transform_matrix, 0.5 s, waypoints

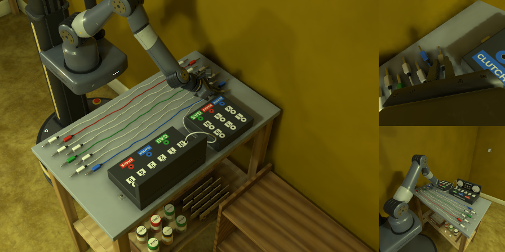R 591 297 815, 29 74 -61, 93 -37 0, 14. Base. Camera 1470 -729 2144, -47 46 -75, 68 73 2
matrix: 0.224 0.930 0.292 0.591 0.566 -0.368 0.737 0.297 0.793 0.001 -0.609 0.815; gripper: 0.014
base: 0.000 0.000 0.000

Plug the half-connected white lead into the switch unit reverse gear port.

matrix: 0.202 0.938 0.281 0.589 0.598 -0.345 0.723 0.292 0.776 0.022 -0.631 0.845; gripper: 0.000
